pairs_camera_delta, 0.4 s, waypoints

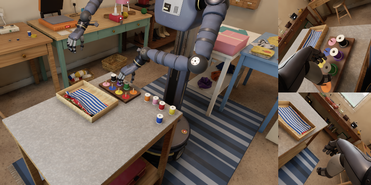R -403 -282 1304, -11 85 52, -45 42 -78, 52, tips 15 13 124, 21 80 125, 3 80 126, -13 80 122, -27 83 109. L -79 -69 1229, -7 81 59, 98 -6 21, 47, tips 15 -15 124, 21 -78 126, 4 -78 125, -13 -78 122, -28 -80 109. Base. Camera 1525, 7 -80 -59

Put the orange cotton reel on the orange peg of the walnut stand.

R: position x=+0 y=+0 z=+0 grip=-1 thumb thumb_x=+0 thumb_y=+0 thumb_z=+0 index index_x=+0 index_y=+0 index_z=+0 middle middle_x=+0 middle_y=+0 middle_z=+0 ring ring_x=+0 ring_y=+0 ring_z=+0 little little_x=+0 little_y=+0 little_z=+0 | L: position x=+15 y=-17 z=-19 rotation rx=+0.1 ry=-0.1 rz=-0.2 grip=+1 thumb thumb_x=+0 thumb_y=+0 thumb_z=+0 index index_x=+0 index_y=+0 index_z=+0 middle middle_x=+0 middle_y=+0 middle_z=+0 ring ring_x=+0 ring_y=+0 ring_z=+0 little little_x=+0 little_y=+0 little_z=+1 | base forward=+0 left=+0 turn_left=+0.0
